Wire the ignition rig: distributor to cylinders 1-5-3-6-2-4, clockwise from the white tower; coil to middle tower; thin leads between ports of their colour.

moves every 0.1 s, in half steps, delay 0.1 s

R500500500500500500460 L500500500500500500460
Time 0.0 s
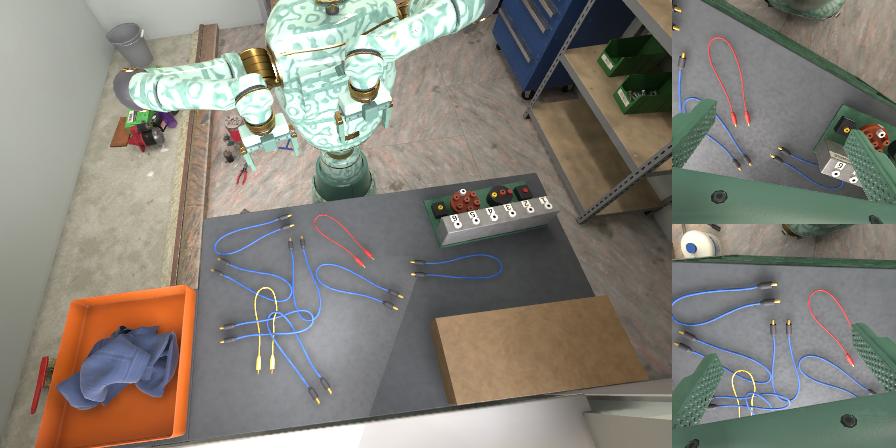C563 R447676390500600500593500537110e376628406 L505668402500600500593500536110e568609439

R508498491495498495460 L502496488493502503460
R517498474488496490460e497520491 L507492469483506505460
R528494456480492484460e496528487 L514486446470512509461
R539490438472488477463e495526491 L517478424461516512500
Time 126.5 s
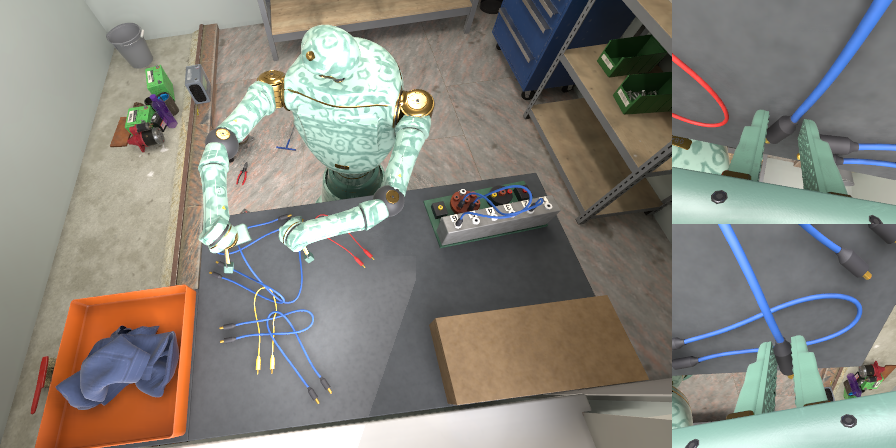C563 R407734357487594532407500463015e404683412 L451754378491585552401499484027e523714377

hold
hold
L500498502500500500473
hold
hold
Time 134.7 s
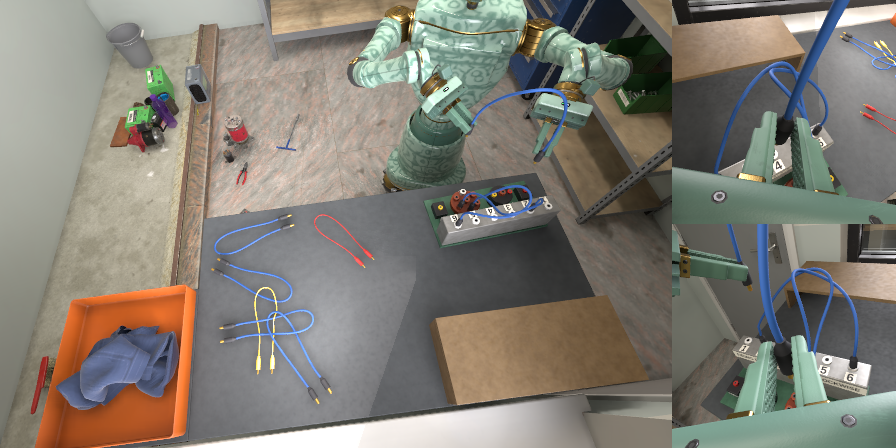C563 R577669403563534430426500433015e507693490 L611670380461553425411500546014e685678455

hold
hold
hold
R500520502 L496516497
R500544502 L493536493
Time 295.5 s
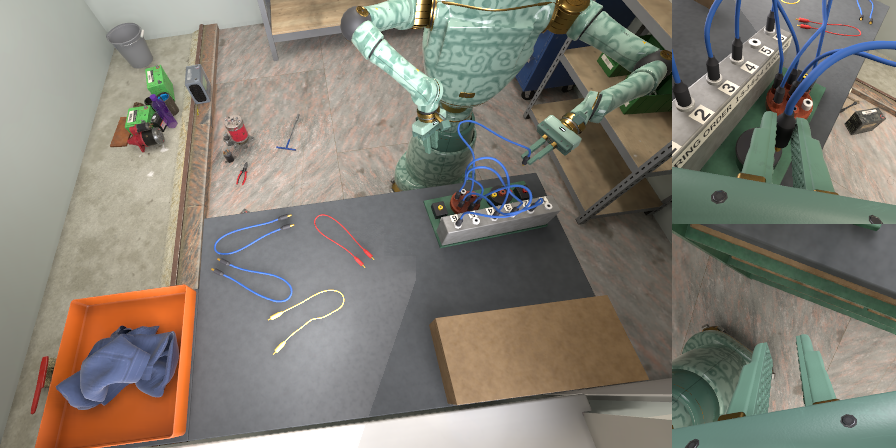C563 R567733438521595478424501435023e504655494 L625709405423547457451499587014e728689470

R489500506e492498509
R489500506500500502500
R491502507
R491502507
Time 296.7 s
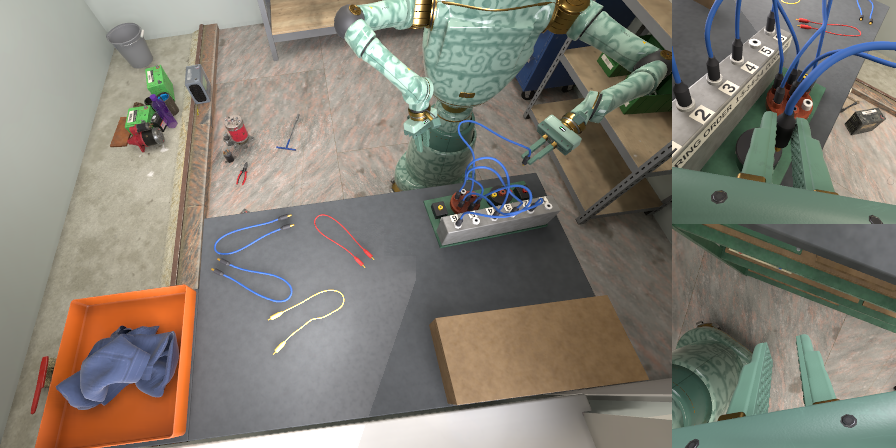C563 R560735441520595477424500435023e499656499 L625709405423547457451499587014e728689470

R495502503e493508505
R498500502e498502502
R500498500500500502500e500504498
Re503502496
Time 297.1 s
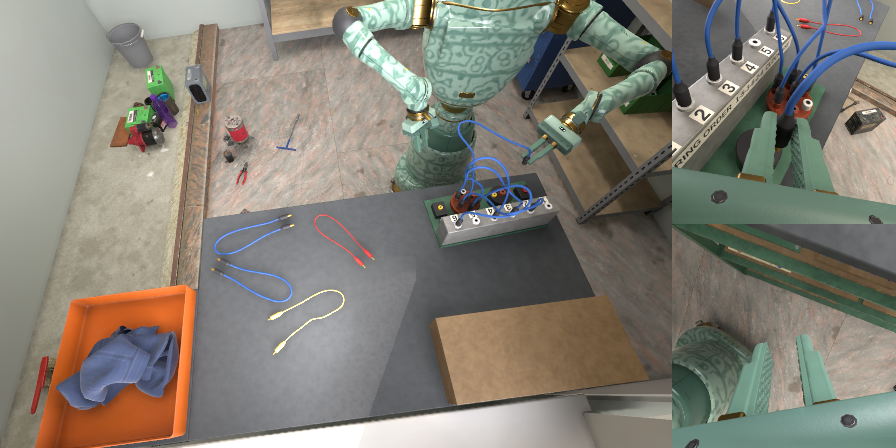C563 R559735442520595477424500435023e497658500 L625709405423547457451499587014e728689470

hold
hold
hold
L502498498504500501500
L505496497510500502500
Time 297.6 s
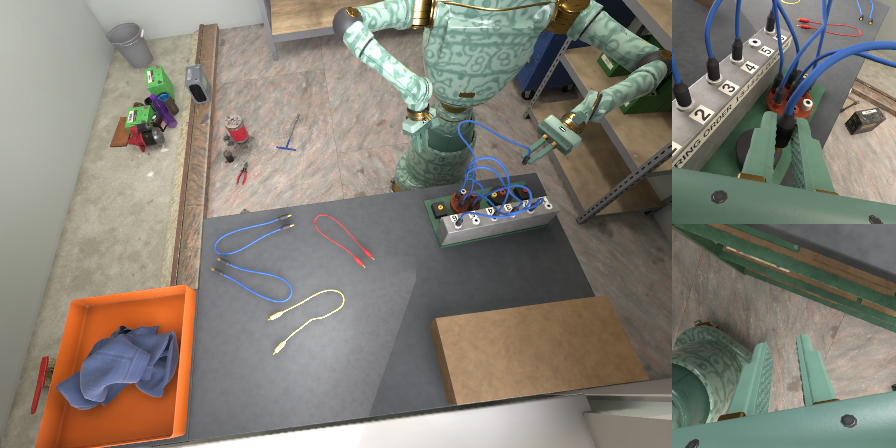C563 R559735442519595477424500435023e498658500 L625709406423547457451499587014e728689470

L507494495514500502500
L507492493519500505500
L509492493523500506500
L510492492526500504500
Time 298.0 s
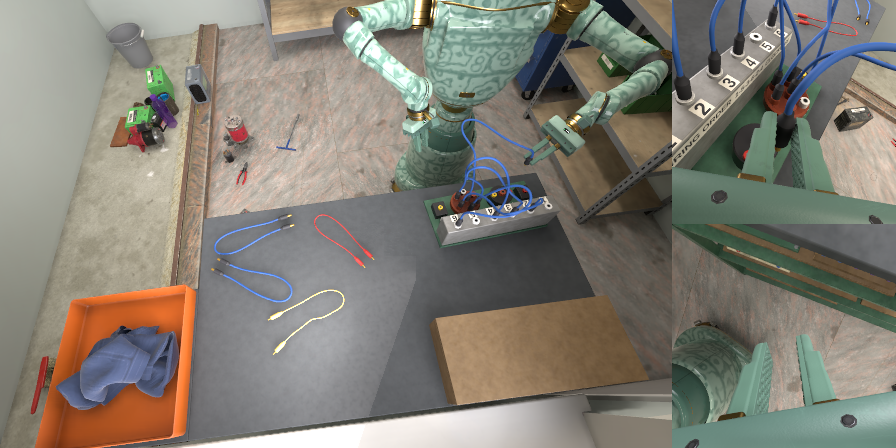C563 R559735442519595477424500435023e498658500 L627709404422550462451488586014e727688469

L510492490530500505500
L512490490531498507500
L514490488533498508500
L512490488534500506500
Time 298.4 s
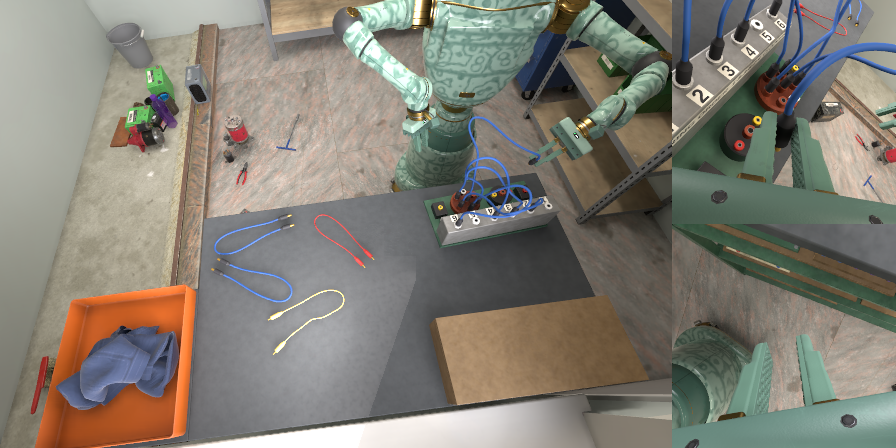C563 R559735442519595477424500435023e498658500 L629707402420554474452467581014e724687467

L512490490534500506500
L512490490532500505500
L512490490531500507500
L510490492529500507500
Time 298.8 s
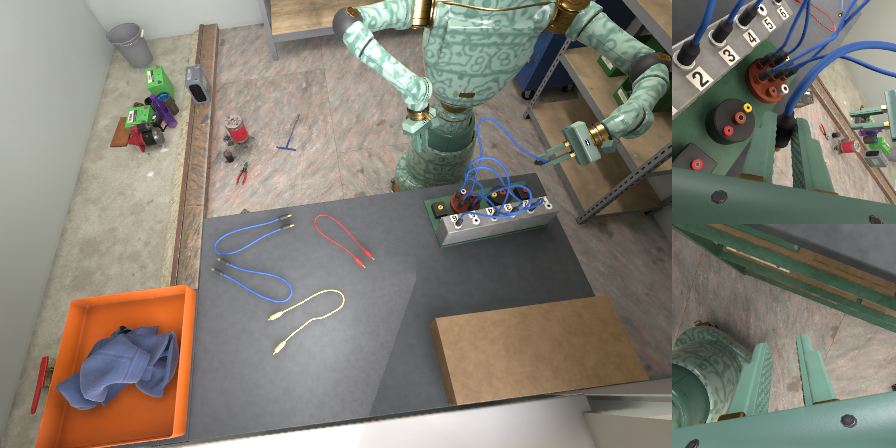C563 R559735442519595477424500435023e498658500 L632705399417555488454446570014e720686464

L510492492526498504500
L509494493522500504500
L507494495520500503500
L505496497514500502500
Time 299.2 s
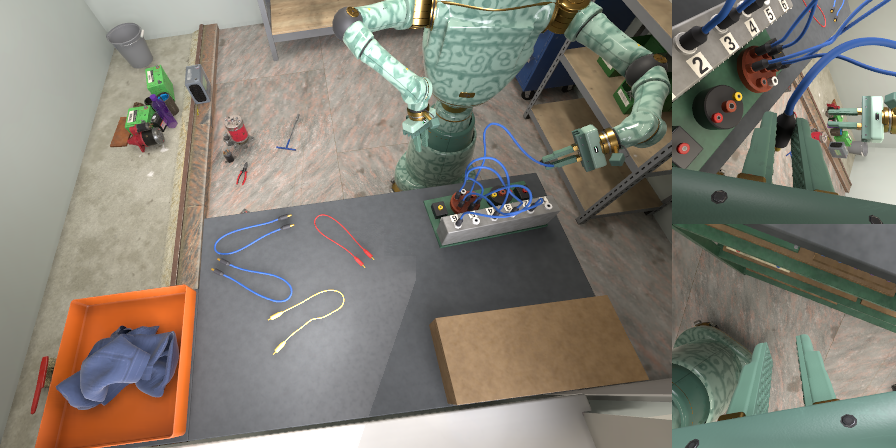C563 R559735442519595477424500435023e498658500 L634703397415553499456431557014e715685461

L505498497508500501500
L502498498504500501500
hold
hold
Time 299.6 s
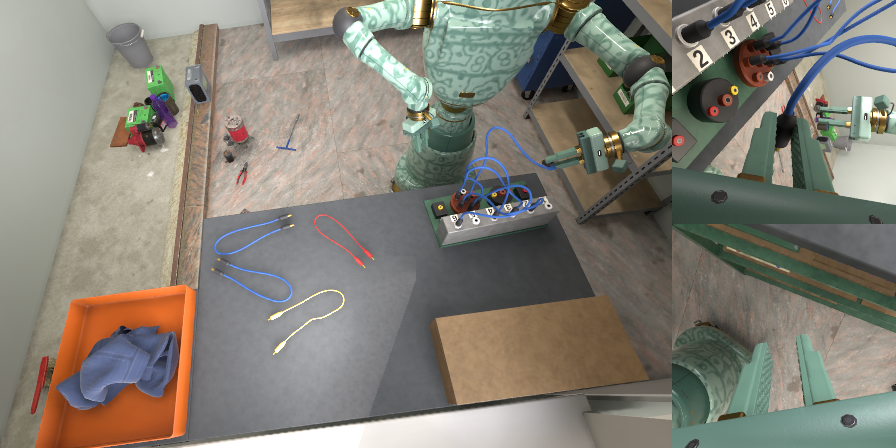C563 R559735442519595477424500435023e498658500 L635703396414551504458426552014e713684460

R498498502500500498500 L498498502496498499500
R494494501498502498500 L496500501492498501500
R488490500498504498500 L492502501488498500500
R482486497496506497500 L487502502482498499500
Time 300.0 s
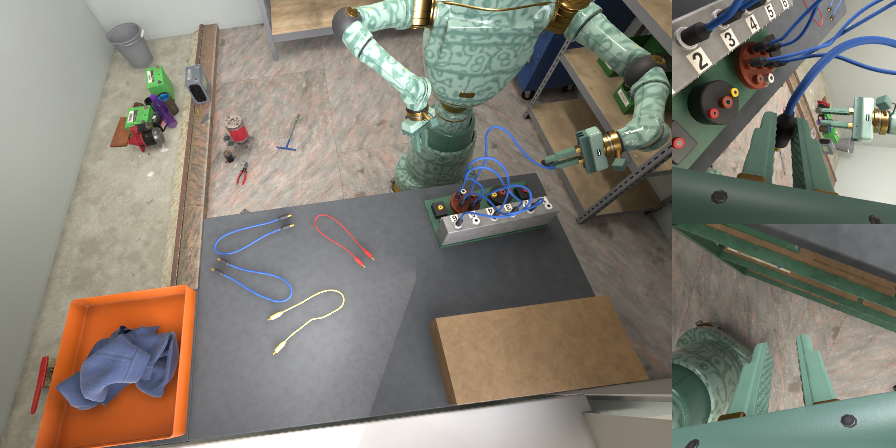C563 R559735442520595476424500435023e497658501 L634703396414551501457427553014e714685460

R476482496494508497500 L484506501474498498500
R474480496495508495500 L482510501470498497500
R470478495495508495500 L479516502466496496500
R466476494493510495500 L477522502464496498500
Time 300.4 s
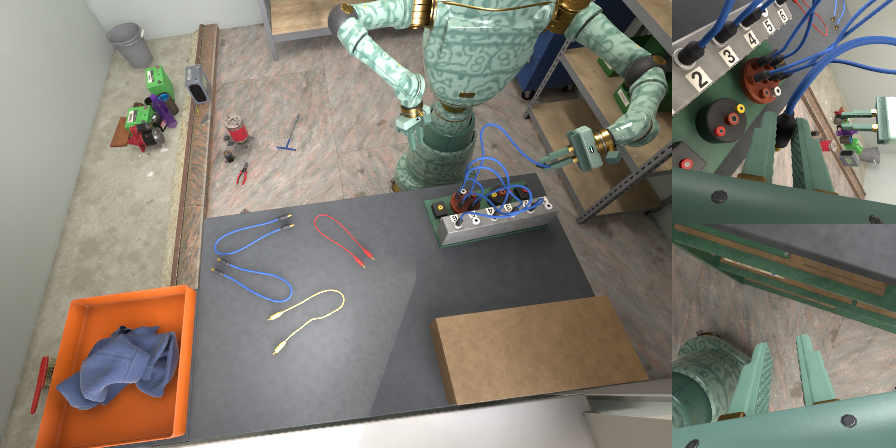C563 R554731441522594472421500439023e493658506 L631704396415552491455439565014e717687462

R465474494493512495500 L477526502462496497500
R465474494493512495500 L475530502460496495500
R465474494492512497500 L475534502460496495500
R465472494490512496500 L475536502460496497500
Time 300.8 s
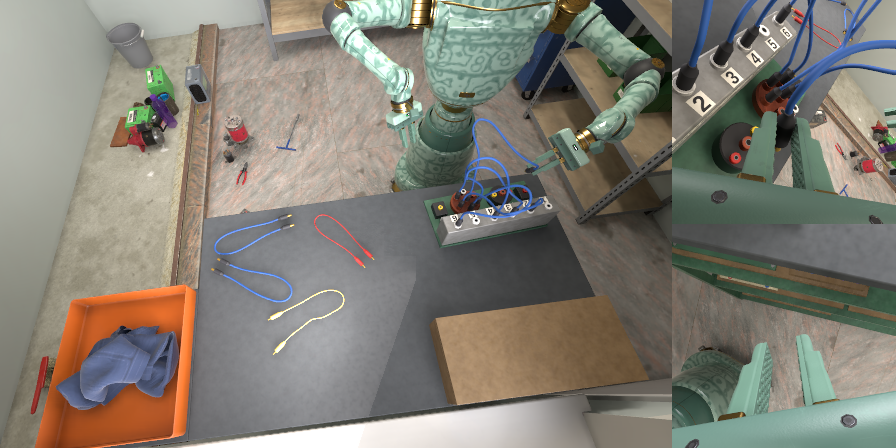C563 R546726439523591466416501446023e489660513 L625710397417549473451461578014e720691465

R465474494492510497500 L475540502460496497500e505520507
R466476494492510497500 L475540504462496497500
R469476493492510497500 L477538502466498496500
R473478493492510497500e492500523 L481536505470498497500
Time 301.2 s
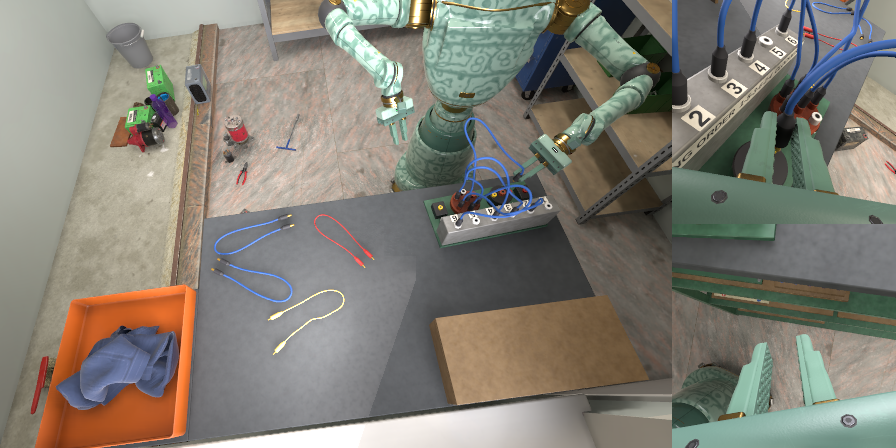C563 R538720437523588458412500453023e485661520 L620719397419540457448487585014e721696466

R476482496494508497500e495498517 L489532504482498499500
R480486499496506497500 L498528502
R486490498496504499500 L502520500
R492494499 L502512500
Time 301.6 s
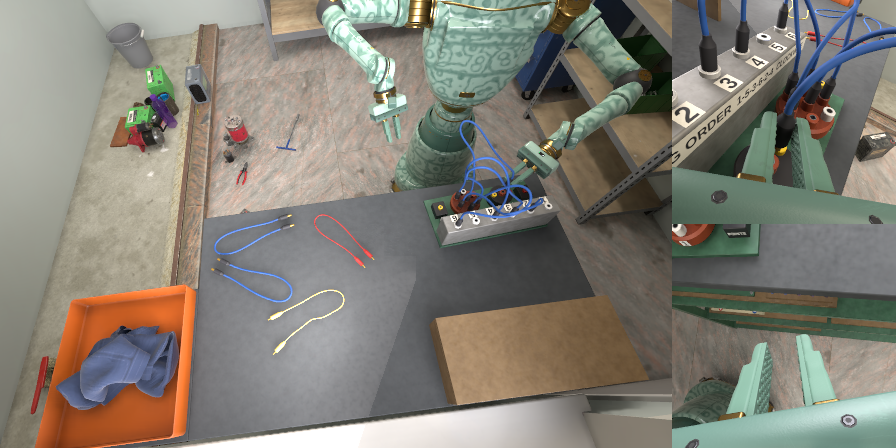C563 R533716436522585453409501459023e484662525 L617726397420534450447500585014e719701467

L502506500
R500498502500502500500
R500498502 L500498500
hold
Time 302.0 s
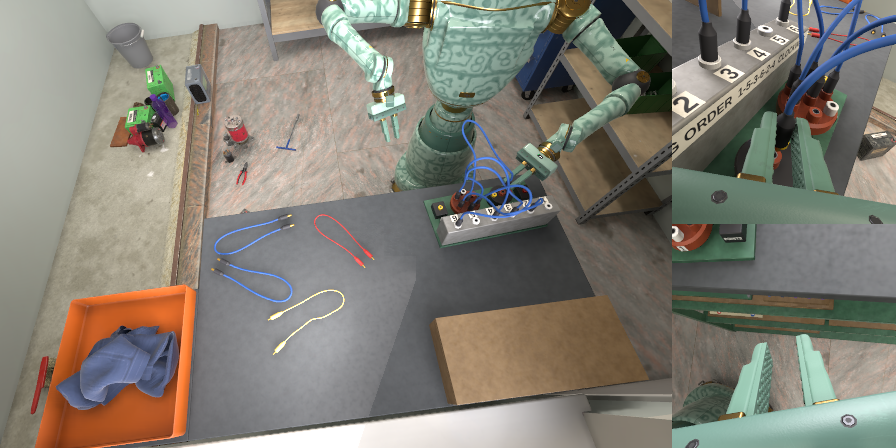C563 R532715436521585452408500460023e484662525 L617729397420535451447499585014e719702467

hold
R500500500
L500502500
L500506500
L500508500
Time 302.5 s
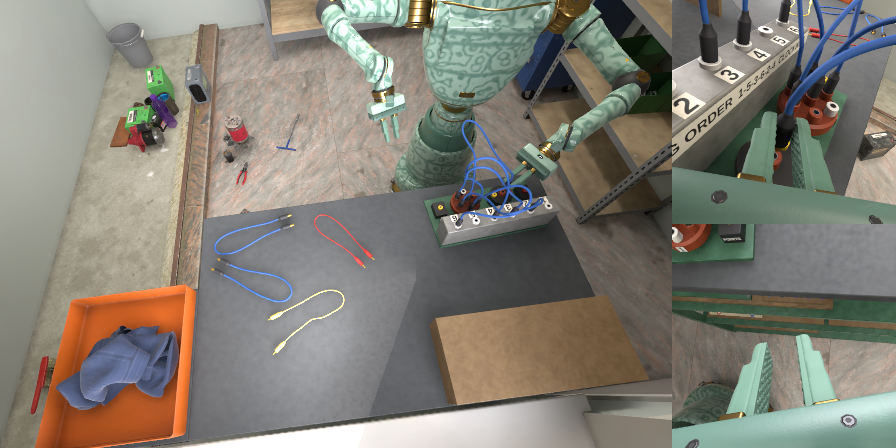C563 R532715436521585452408500460023e484662525 L617729397420535451447500585014e719702467

L500508500498500502500
L500510502
L500510502
L500510500
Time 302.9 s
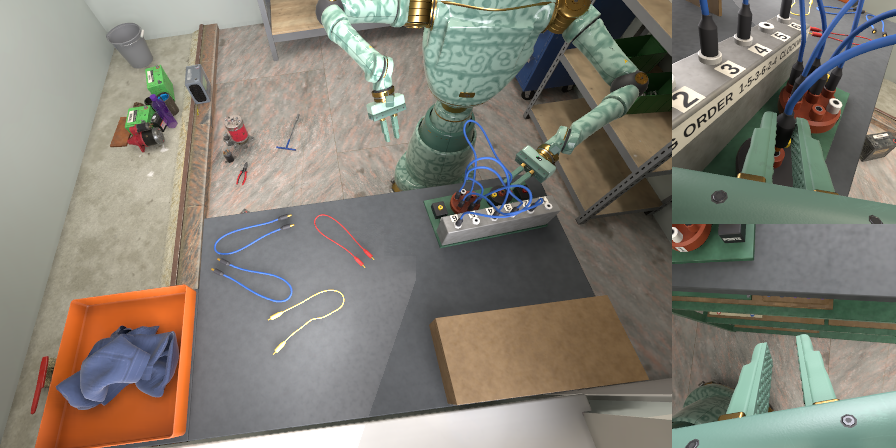C563 R532715436521585452408500460023e484662525 L617731397420534450447500585014e719704468

L500508500
L502508502
L502512502
L502516502502500498500
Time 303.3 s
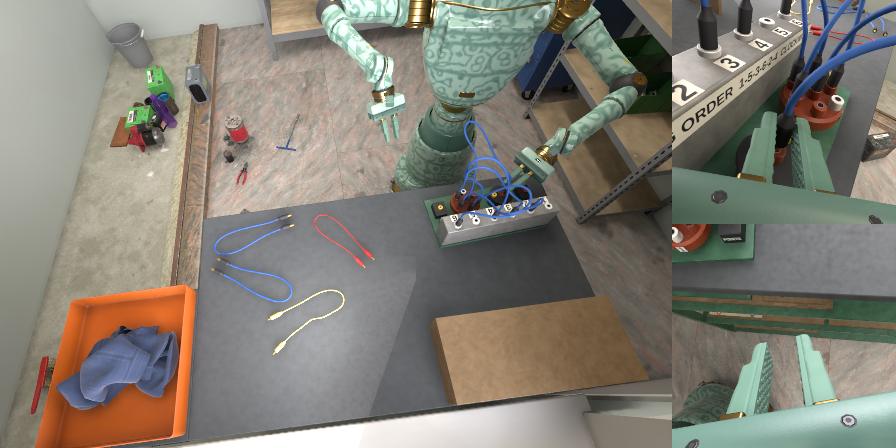C563 R532715436521585452408500460023e484662525 L617732397420533450447500585014e719705468

L500516502503500496500
L500520502
L500522502505500495500
L500524502
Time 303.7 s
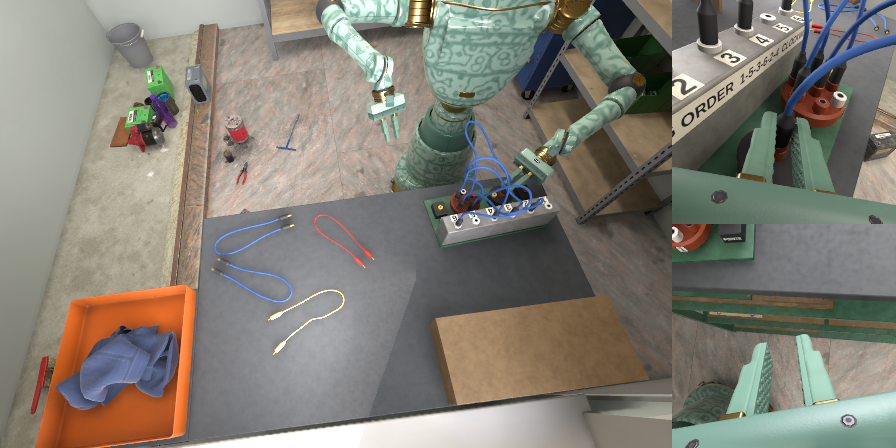C563 R532715436521585452408500460023e484662525 L617734397420533450447501585014e718705468

L500528502505500495500
L502532502507500493500
L502536502
L502540502
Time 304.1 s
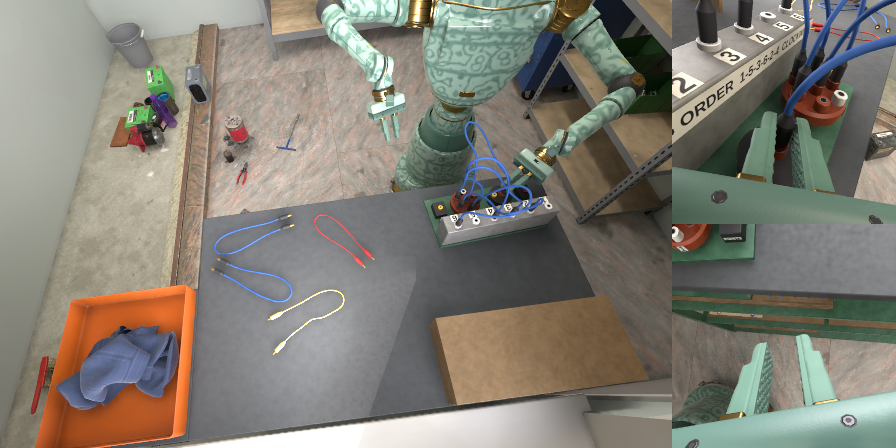C563 R532715436521585452408500460023e484662525 L617734397420534450447501585014e718705468

L502542502508500491500
L502542502510500490500
L502546502
L502550502510500490500
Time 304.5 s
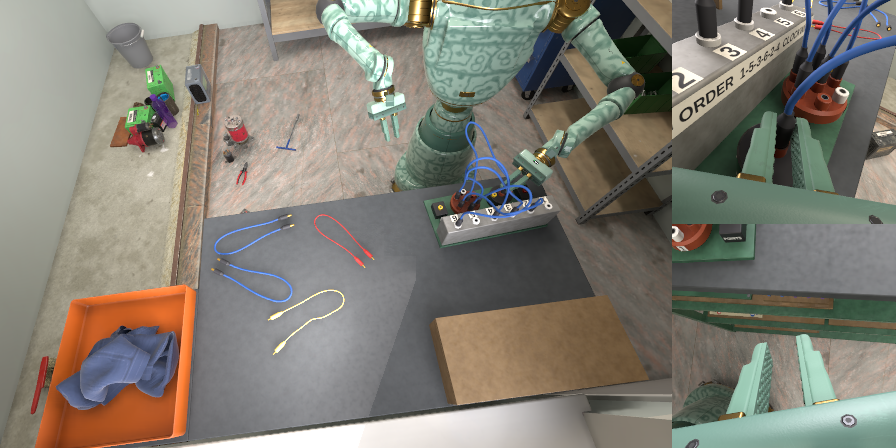C563 R532715437521585452408500460023e484662525 L617735397420534450447501585014e718705468

L501502496500500500500
hold
hold
hold
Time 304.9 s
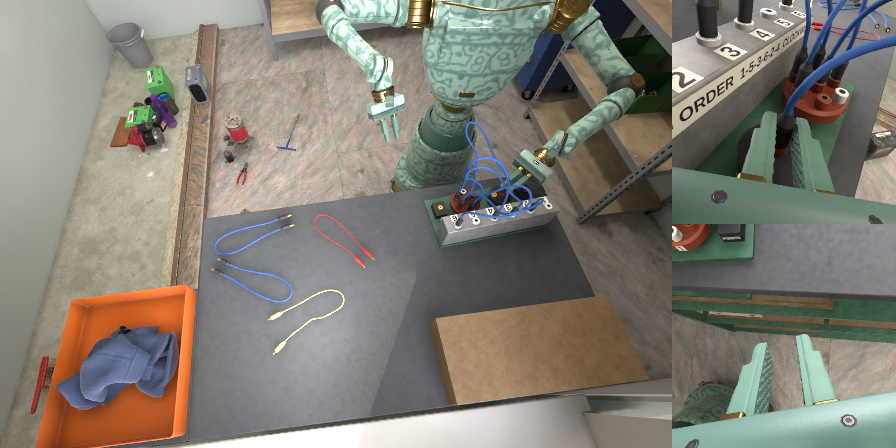C563 R532715436521585452408500460023e484662525 L617735397420534450447501585014e718706468

hold
hold
L499500496
L499496496498500502500
hold
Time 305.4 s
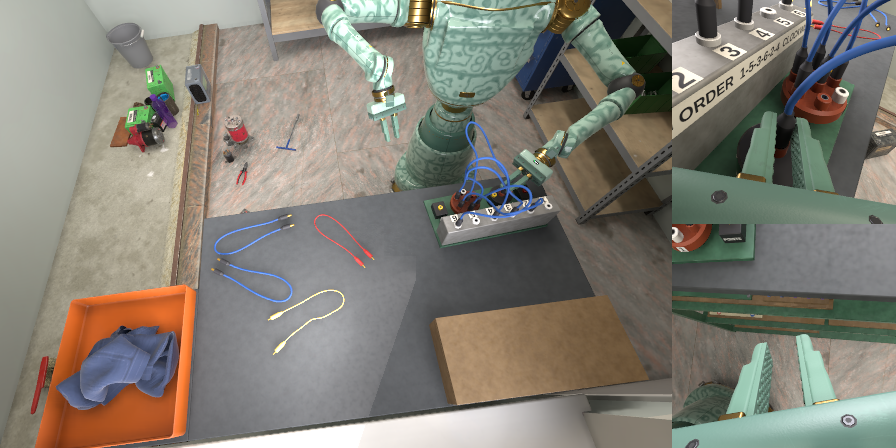C563 R532715436521585452408500460023e484662525 L617735397420534450447501585014e718706468

hold
hold
L500500500500500500500
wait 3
L500500500500500500510
L500500500500500500508
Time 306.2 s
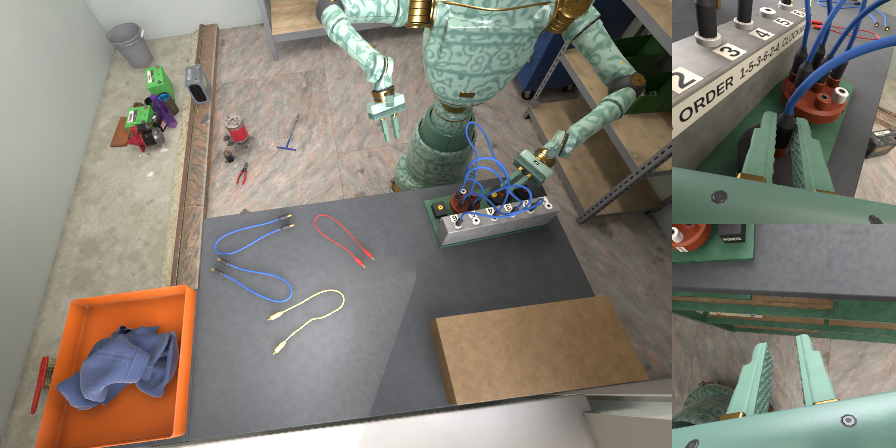C563 R532715436521585452408500460023e484662525 L617735397420534451448501585014e718705468

hold
hold
L502496502
L508492503
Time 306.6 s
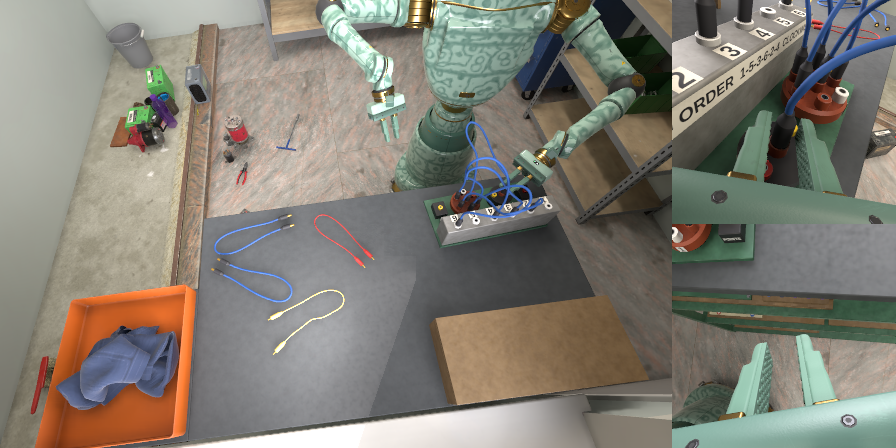C563 R532715436521585452408500460023e484662525 L617735397420534451448501585022e718705468

L515488509498498502500
L517484517
L512484526
L495482532
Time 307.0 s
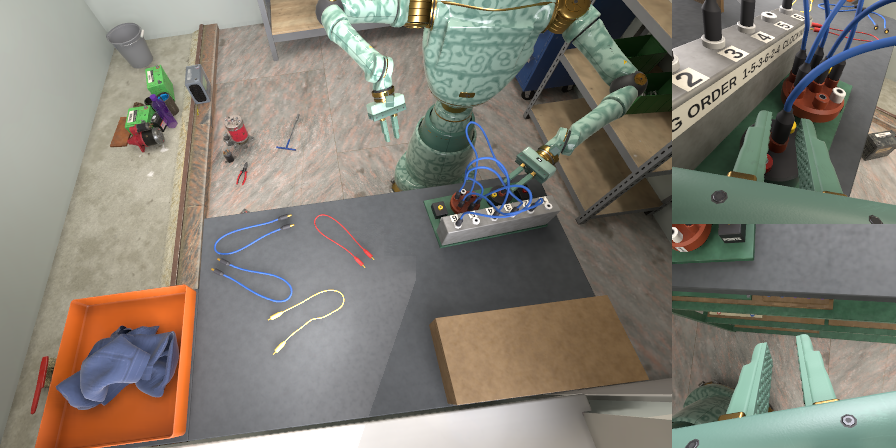C563 R532715436521585452408500460023e484662525 L620733398420533449447501585022e721706470

L480482533502502500500
L474482532
L470486523
L464490506
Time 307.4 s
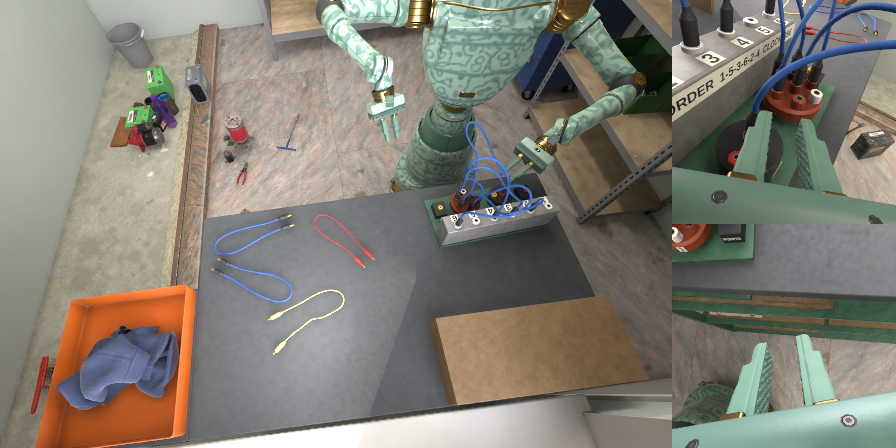C563 R532715436521585452408500460023e484662525 L617729405420533450447500585022e722709472

L461494491
L460498483
L463498481
L471498483
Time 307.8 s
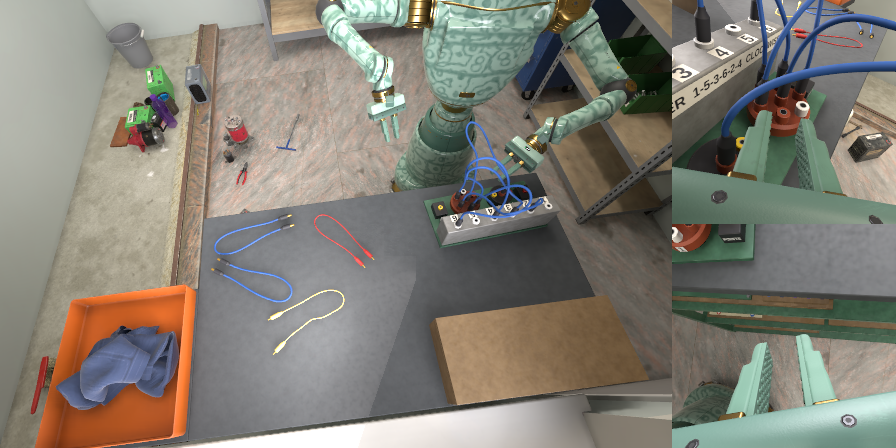C563 R532715436521585452408500460023e484662525 L609728404420533450447500585022e715712469

L478498486
L483500491
L489500494e489498492
Le497496495
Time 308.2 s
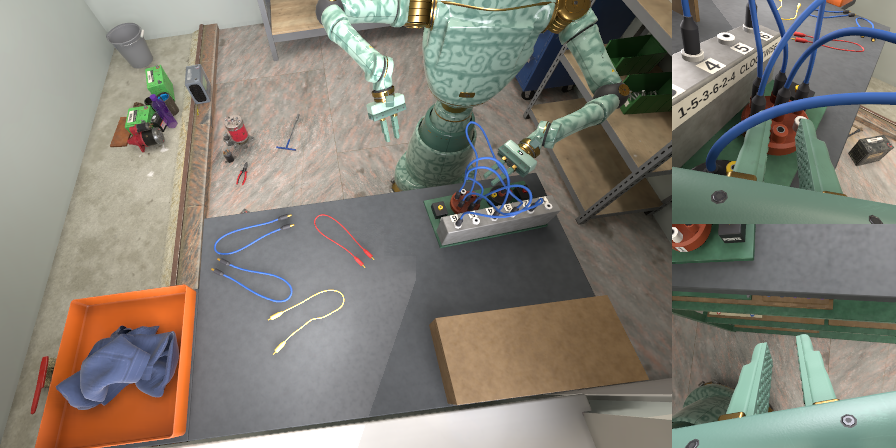C563 R532715436521585452408500460023e484662525 L603728401420533450448500585022e709712466

hold
L500498502
hold
hold
L502498500
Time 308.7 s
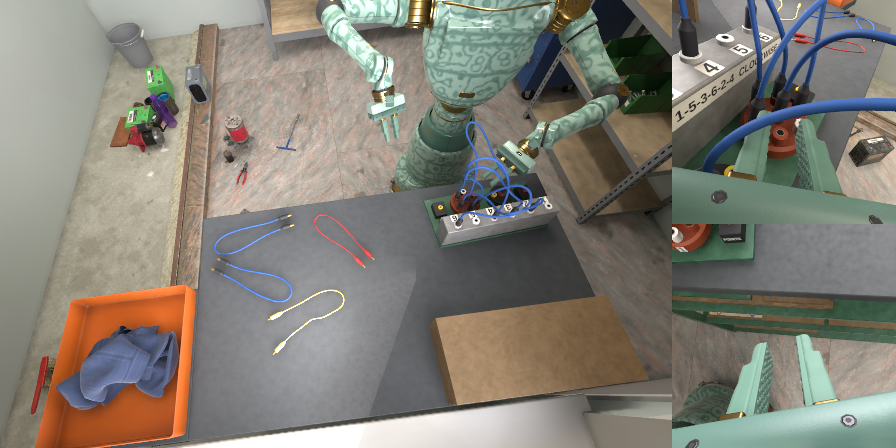C563 R532715436521585452408500460023e484662525 L602728400420533450447500585022e709712465

L505496497500498500500
L505492493
L505492493500498500500
L505492493
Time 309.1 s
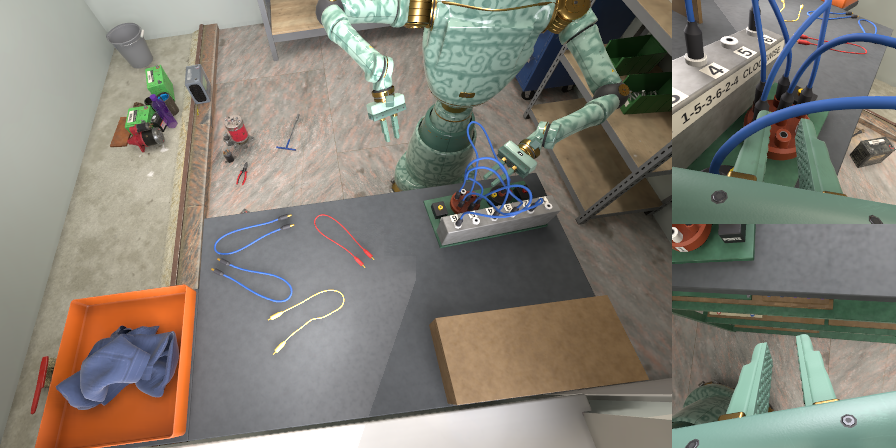C563 R532715436521585452408500460023e484662525 L603727399420533450447500585022e709711465

L505492493500498500500
L507490493
L507490493500498500500
L505492493
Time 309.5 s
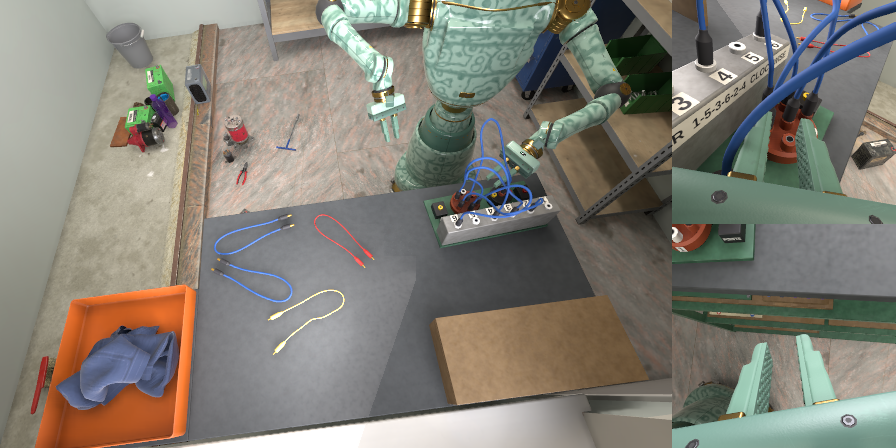C563 R532715436521585452408500460023e484662525 L604725398421533449446500584022e709710465

L505492493500498500500
L507490493
L507490493498498500500
L507492493498496500500
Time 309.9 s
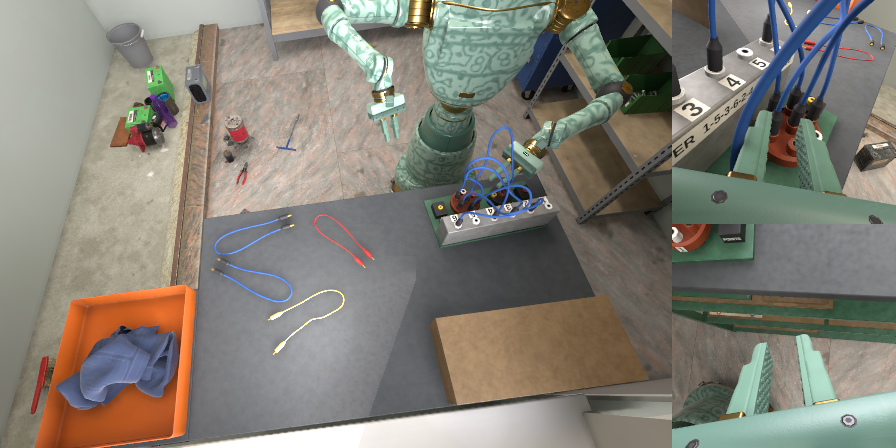C563 R532715436521585452408500460023e484662525 L606724396422533448444500583022e710709465

L507494493500496500500
L508494491
L508494489500496500500
L510494492
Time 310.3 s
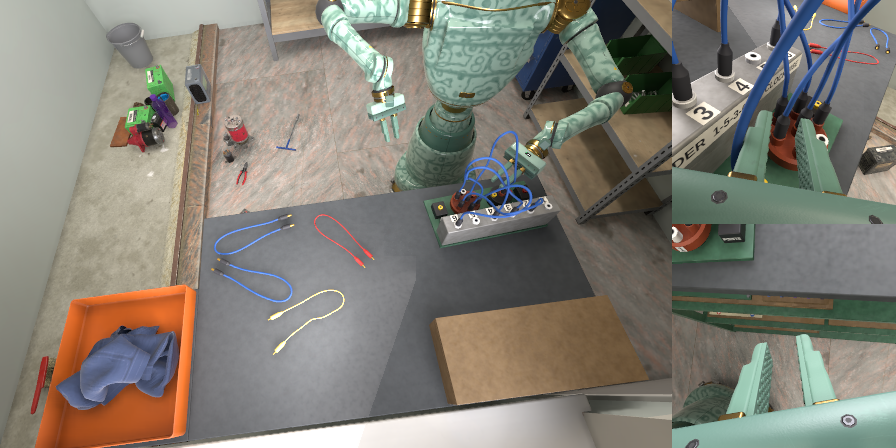C563 R532715436521585452408500460023e484662525 L607723394423533445442500581022e710709465

L510496492498496500500
L512496488498494500500
L512496488500494500500
L512498490500494500500
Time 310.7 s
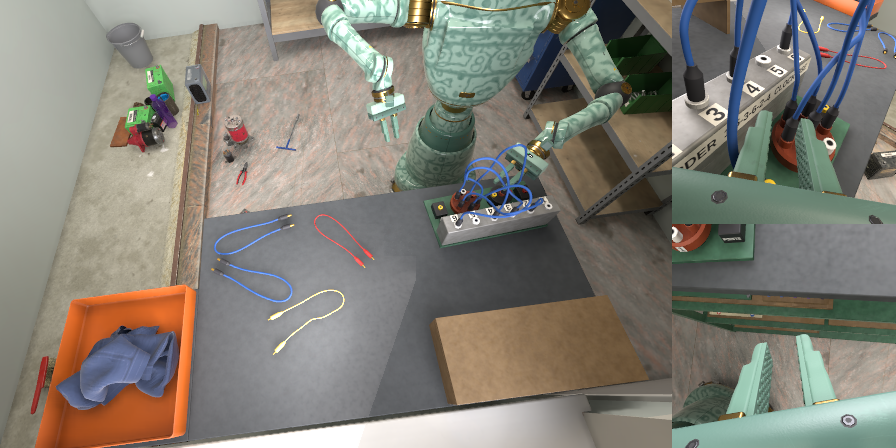C563 R532715436521585452408500460023e484662525 L608723392425533443439500580022e710710465

L512498490498494498500
L512498488498494498500
L512500488500494500500
L514502490500494500500
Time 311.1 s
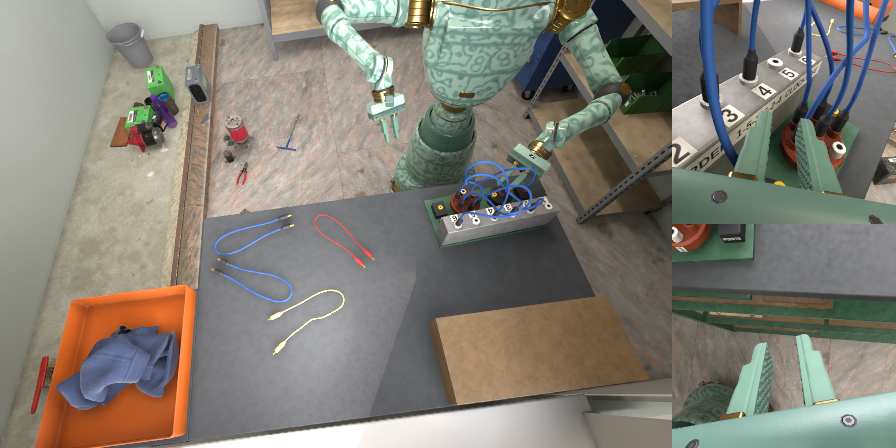C563 R532715436521585452408500460023e484662525 L610722390428533439436500576022e709711465

L514504492500494500500
L514504492500494500500
L512506492500494498500
L512508492500494498500
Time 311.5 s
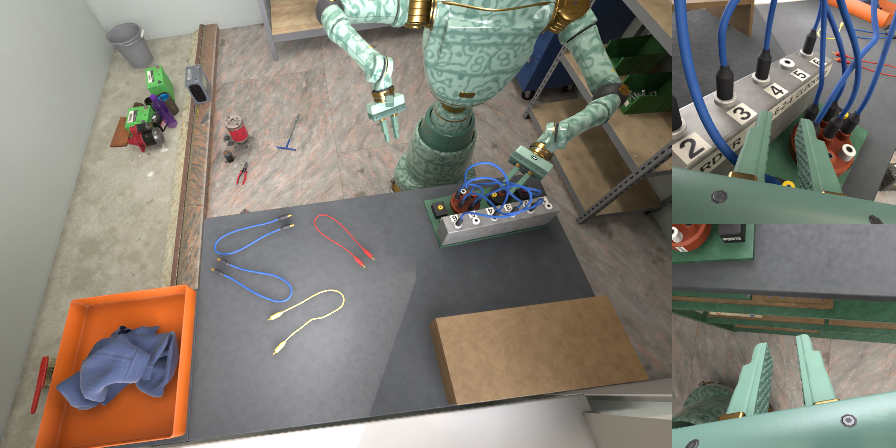C563 R532715436521585452408500460023e484662525 L612723388430533437433499574022e709712466

L512508492500494500500
L512508492500494500500
L512508492500494500500
L511508494500494500500
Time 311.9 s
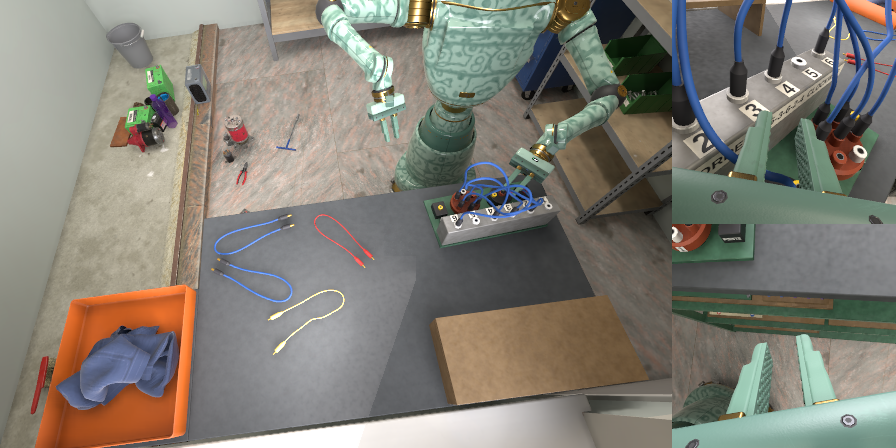C563 R532715436521585452408500460023e484662525 L614724387433533434429500571022e709714467

hold
hold
hold
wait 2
L499498508e504492499
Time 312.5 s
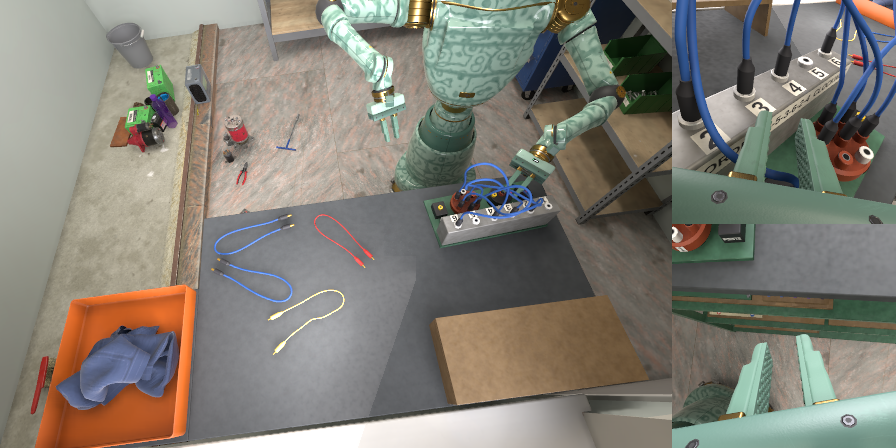C563 R532715436521585452408500460023e484662525 L615725386434533432428500569022e709715467

L493492517500504498500e506490499
L487484530500508498500e508490499
L483478542502510500500
L486472554502512500500
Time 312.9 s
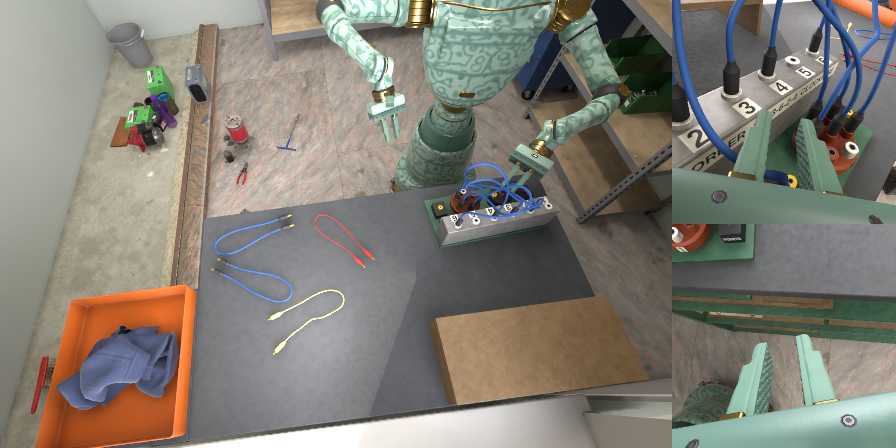C563 R532715436521585452408500460023e484662525 L613722391432533435431500572022e710713467

L493468566500514500500
L504466568500514500500
L511464567500512500500
L514458561502508498500
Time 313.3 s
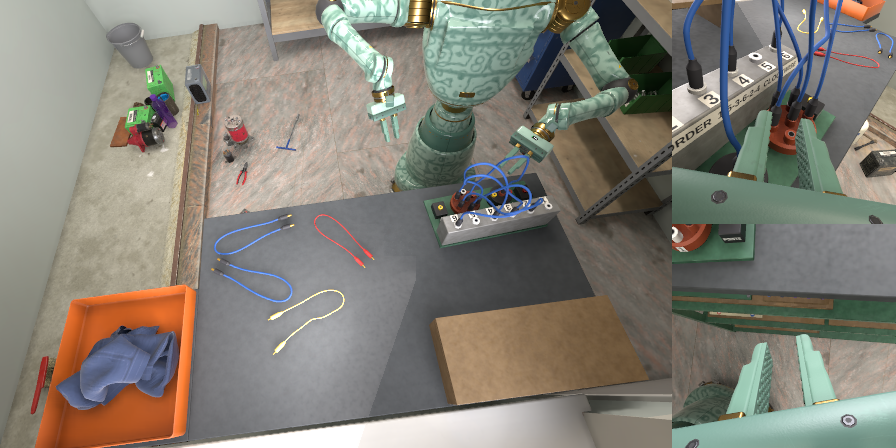C563 R532715436521585452408500460023e484662525 L613716405426534441438500578022e716710469

L511454553505502497500e528464503
L509446542505498493500e516458493
L508440534506494491500e505458485
L505438527507490493500e495456481
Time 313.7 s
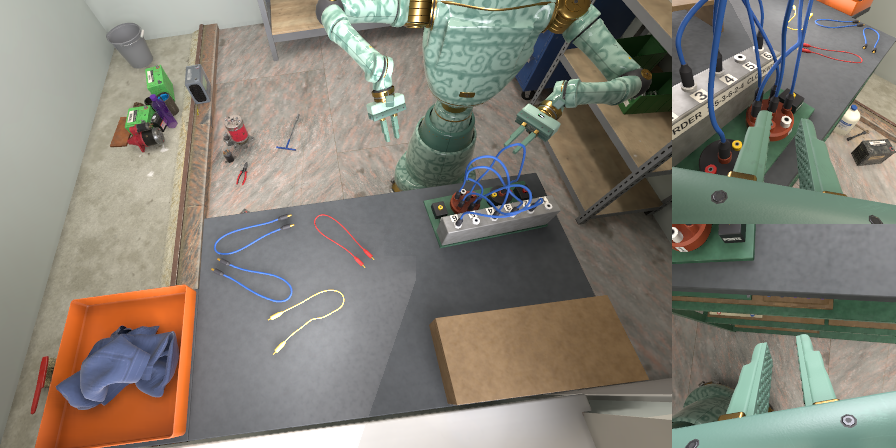C563 R532715436521585452408500460023e484662525 L616705415428539443438500579022e722703470

L506440523507486493500
L505448519505486493500
L504458515505488493500
R500500500 L502468511505490495500
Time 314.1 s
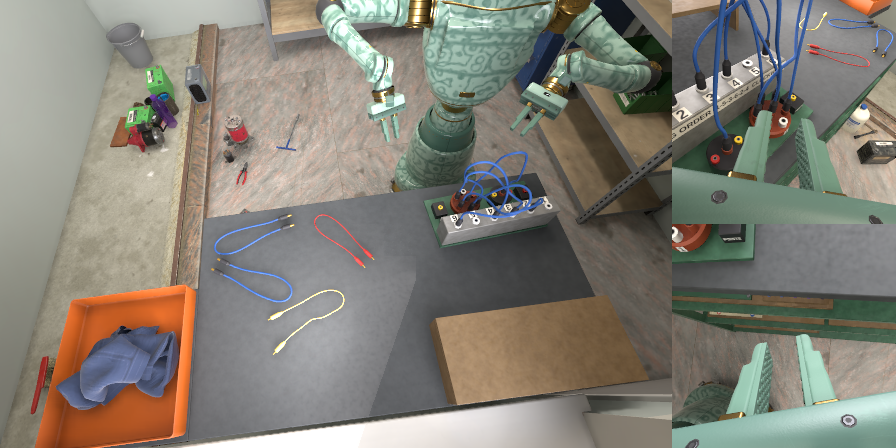C563 R532715436521585452408500460023e484662525 L617693420436545438431500572022e720694466

L503480507
L501490504500498500500
hold
hold
